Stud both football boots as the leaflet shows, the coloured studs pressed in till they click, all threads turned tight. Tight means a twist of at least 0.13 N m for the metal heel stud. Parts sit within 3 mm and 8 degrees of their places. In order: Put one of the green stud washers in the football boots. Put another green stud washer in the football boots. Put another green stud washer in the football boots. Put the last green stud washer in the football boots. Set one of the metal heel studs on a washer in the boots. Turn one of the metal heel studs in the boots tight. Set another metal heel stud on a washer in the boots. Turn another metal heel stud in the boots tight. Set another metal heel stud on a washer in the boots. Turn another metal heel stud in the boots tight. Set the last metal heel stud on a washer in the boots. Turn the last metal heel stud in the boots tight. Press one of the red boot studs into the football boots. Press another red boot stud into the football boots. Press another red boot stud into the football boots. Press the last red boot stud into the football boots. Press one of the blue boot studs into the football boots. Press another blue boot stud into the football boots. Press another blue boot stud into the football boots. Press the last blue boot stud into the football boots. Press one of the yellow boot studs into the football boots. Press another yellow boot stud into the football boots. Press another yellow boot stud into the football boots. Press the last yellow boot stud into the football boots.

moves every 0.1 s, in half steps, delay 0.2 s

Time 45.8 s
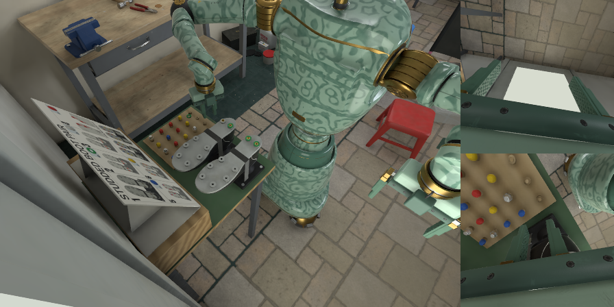C555 R475681422501600500592499538029e454619490 L586632304500600500569500428110e654596324

R439546559500536500500
R438546558500536500500
R441544555501534502500
R448540551501534502500
R460530540498534501500
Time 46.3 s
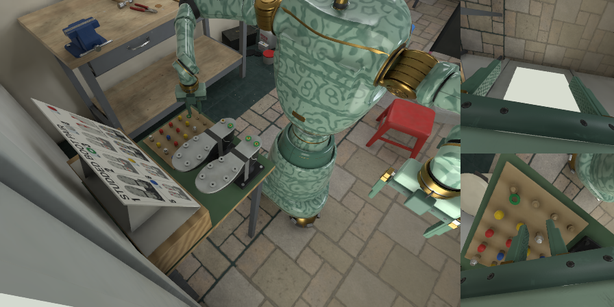C555 R459694437502600500600498506029e459621507 L586632304500600500569500428110e654596324

R475518526498534501500
R488508514501526502500
R495504506501514502500
R498500501
hold
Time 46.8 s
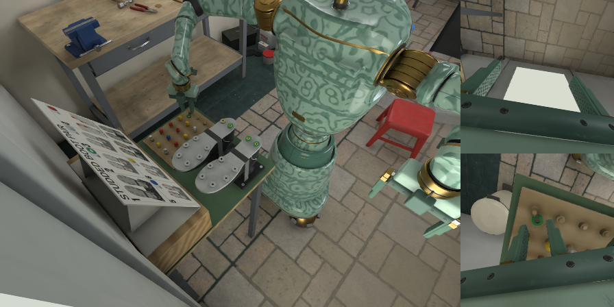C555 R451700445501600500598499478029e462622513 L586632304500600500569500428110e654596324

R502498499
R502508499
R502526499
R502534499
R500528500
R503516500
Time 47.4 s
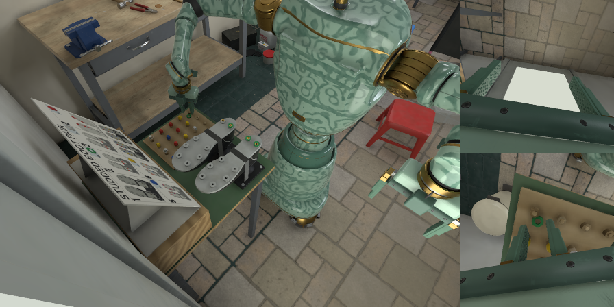C555 R451702445501600500597499478029e461623512 L586632304500600500569500428110e653596324

R501510502
R500506500
hold
hold
R500500500500500500485
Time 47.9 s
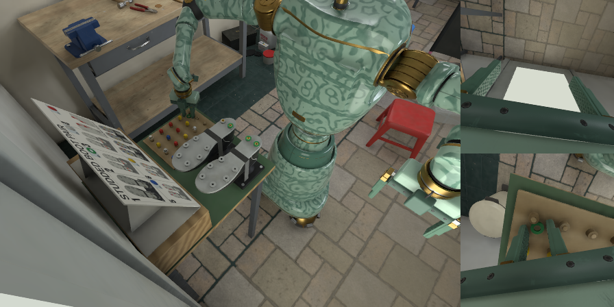C555 R451707445501600500597499478029e461624511 L586632304500600500569500428110e653596324

hold
hold
hold
R501496502
R501486502500500500493
R500468500
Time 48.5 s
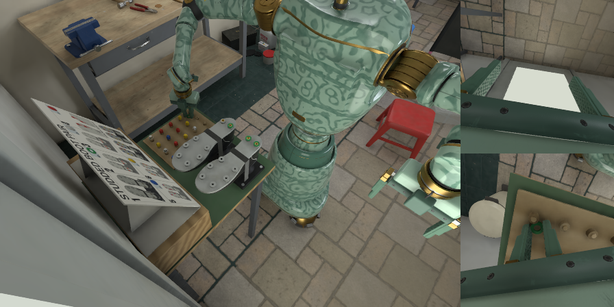C555 R451707445501600500598499478019e461624511 L586632304500600500569500428110e654596324

R500446500
R510432490500492500504
R525428477500478500500
R538432464502468499500
R545438457502464499500
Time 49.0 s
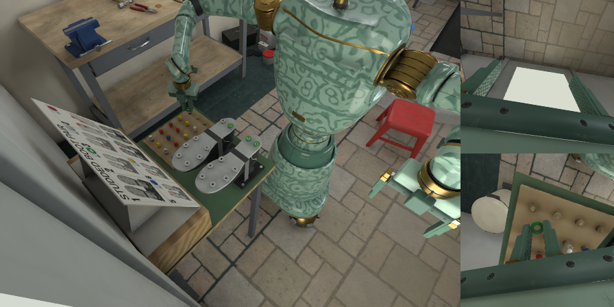C555 R452695443500600500598500482019e462621513 L586632304500600500569500428110e653596324

R548440455500464500500
R548440455499466498500
R548440455500466497500
R548440455502464499500
R550446453500464500500
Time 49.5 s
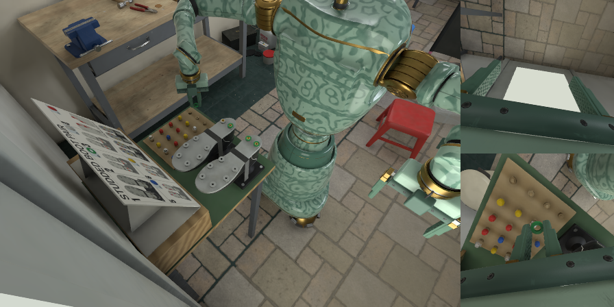C555 R464678432501600500599499514019e458618506 L586632304500600500569500428110e653596324

R553452451500464500500
R555462447500466500500
R560474443500466500500
R559486445499466498500
R553494451499466498500
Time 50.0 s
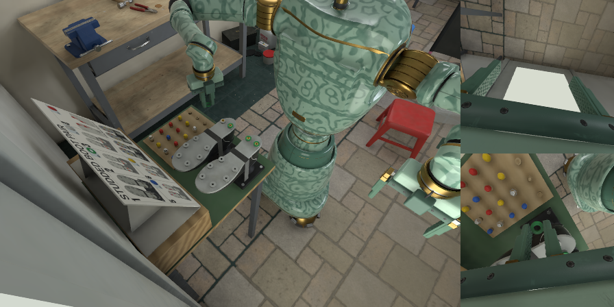C555 R478665419500600500589500546020e453614489 L586632304500600500569500428110e653596324

R542498462499466498500
R528498474500466500500
R515500487500474500500
R506500495499488498500
hold
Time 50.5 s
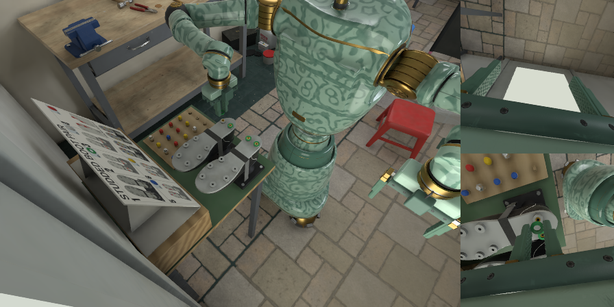C555 R490664408500600501570499571020e453614471 L586632304500600500569500428110e653596324

hold
hold
R500522503
R501542504
R501542504
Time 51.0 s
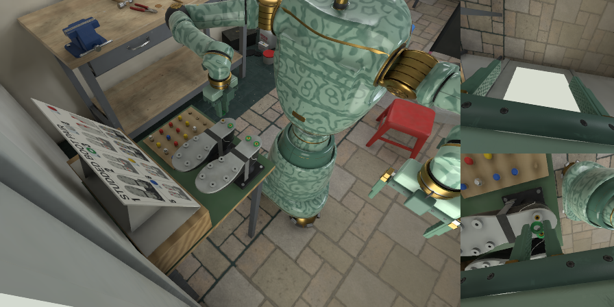C555 R490664408501600500568499573020e453614471 L586632304500600500569500428110e653596324

R500528503
R501516502
R502508499
hold
R502502499
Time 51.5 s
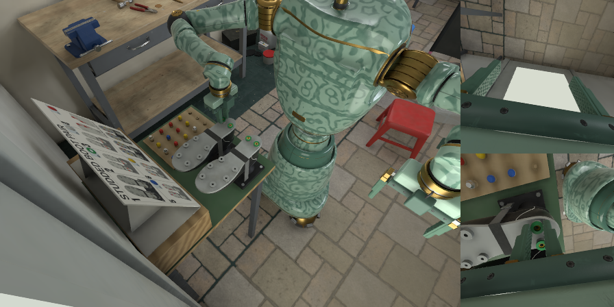C555 R490673409501600500568499573020e453620471 L586632304500600500569500428110e654596324

R502504499
R502504499
R500502500
hold
R500502503
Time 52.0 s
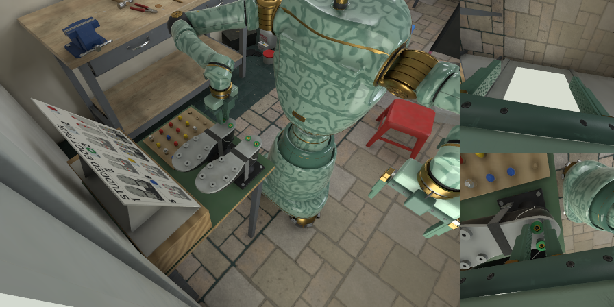C555 R490673408501600500568499573020e453621471 L586632304500600500569500428110e653596324

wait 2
R500502500501498502510
R500502500501498502506
R500498500500500500500
R501482502
R497464502
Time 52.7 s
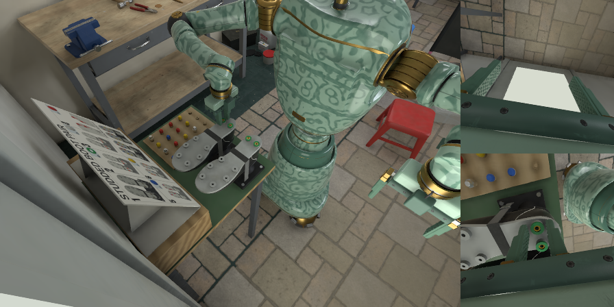C555 R490674408501600501568499574026e453621471 L586633304500600500569500428110e653596324

R470456502500494500500
R439456505500488500503
R418472506500484500500
R406492507500484500500
R403510507500484500500
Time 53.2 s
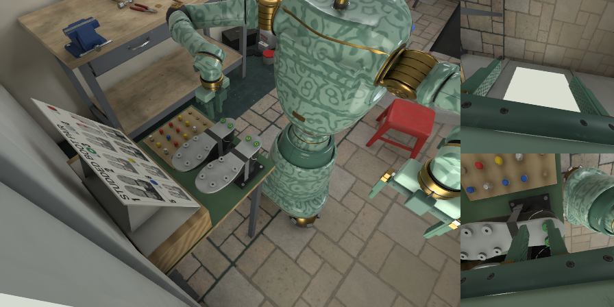C555 R481665409501600500563499577029e453616474 L586632304500600500569500428110e654596324

R403522507501484502500
R405534505500484503500
R410542506498486501500
R413550507498486501500
R418554506500484503500
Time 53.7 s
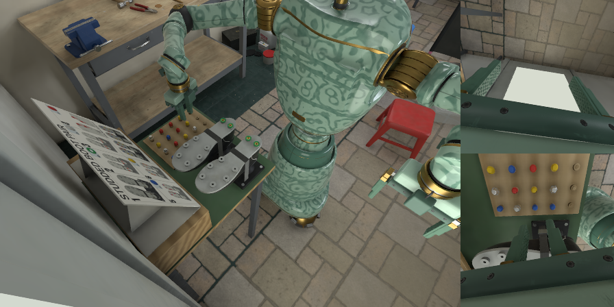C555 R456670410502600500551499586029e453620482 L586632304500600500569500428110e654596324

R418556506500484503500
R418556506500484503500
R416556504500484503500
R418554503500484503500
R426550504500486503500
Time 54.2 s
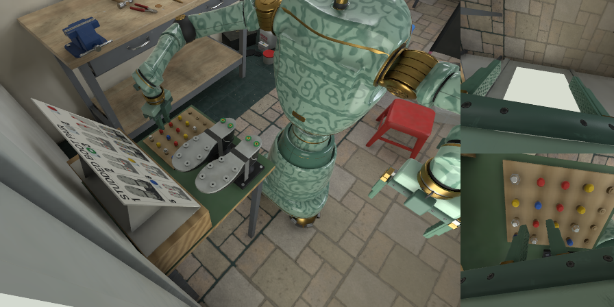C555 R433684411502600500538499592029e454629481 L586632304500600500569500428110e654596324

R439544505500486503500
R460534502498484501500
R480522500498486501500
R494512499500492503500
hold
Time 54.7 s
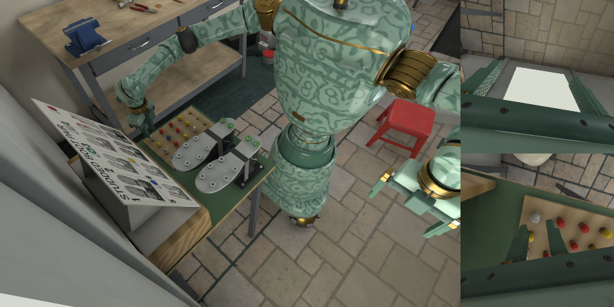C555 R417696412502600500525500597029e456635473 L586632304500600500569500428110e654596324

R500500500
hold
R500502500
R500516500
R500532500
R500532500
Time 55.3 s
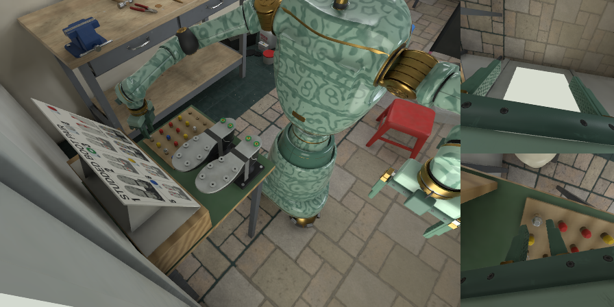C555 R417697411501600500522500597029e456636472 L586632304500600500569500428110e653596324

R500522500
R500514500
R500508500
hold
R501500502
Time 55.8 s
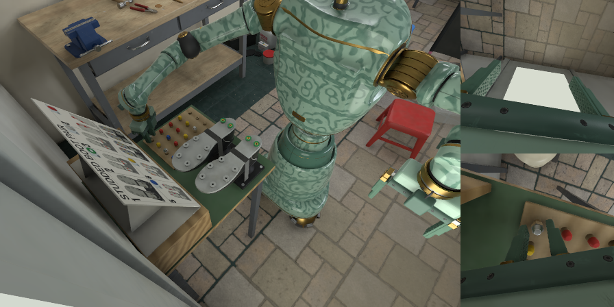C555 R417704411501600500523500597029e457639470 L586632304500600500569500428110e653596324

R501500502500500500471
hold
hold
hold
R500496500
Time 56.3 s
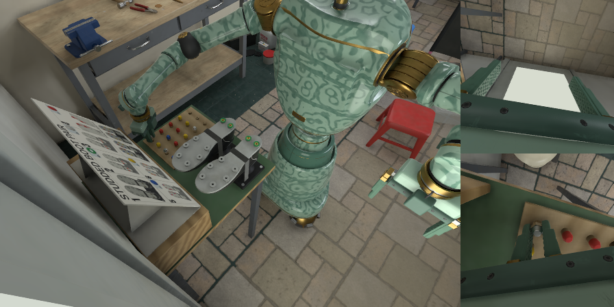C555 R417704411501600500523500597017e458639470 L586632304500600500569500428110e653596324

R500488500
R503474500
R510452497
R522434493500496500500
R548428487500484500500
R569430482500470500500
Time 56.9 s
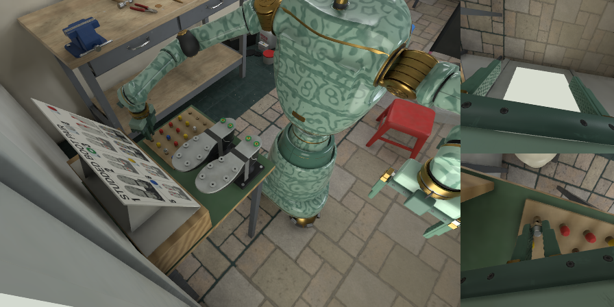C555 R417699411500600500522500597017e457637472 L586632304500600500569500428110e653596324

R578434478500462497500
R581434475500460497500
R581434475502462499500
R581436475502462499500
R585438475500460497500
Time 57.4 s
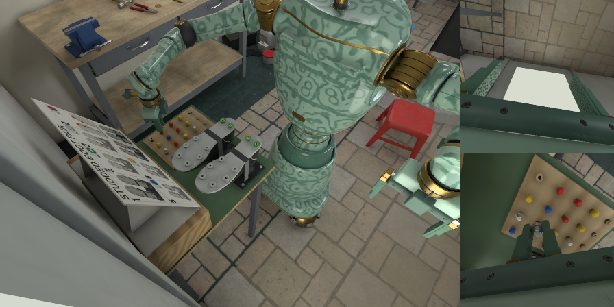C555 R434680406500600499496501600017e455630476 L586632304500600500569500428110e653596324

R588442475500460497500
R591454473502460499500
R595468470502462499500
R599480469502462499500
R602488470500460497500
